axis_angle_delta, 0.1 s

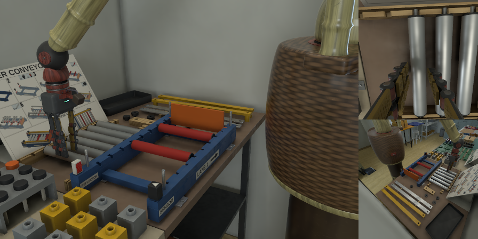R 600 499 57, 0 0 -100, 39 -92 0, 35. Base. Camera -318 766 487, 74 -56 -36, -61 -79 -2

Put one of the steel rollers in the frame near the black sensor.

position: 0.1 0.0 -1.3; rotation: 0.79 -0.59 -0.16 0.1
base: 0.0 0.0 0.0
